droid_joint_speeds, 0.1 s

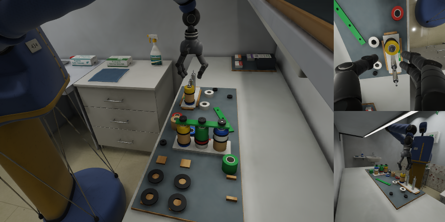R joints 109 17 -113 93 -71 17 21, 800 -2 191, 0 0 -100, -81 58 0, 57, tips 0 -41 177, 15 40 178, -15 39 178. Torso joints 703. Camera 560 -896 600, 9 82 -56, 98 -16 -8

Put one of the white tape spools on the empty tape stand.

[0.08, -0.26, -0.26, -0.41, 0.22, 0.25, 1.68, 0.62, 0.000, 0.000, 0.000, 0.000, 0.000, 0.000, 0.000, 0.000, 0.000, 0.001]
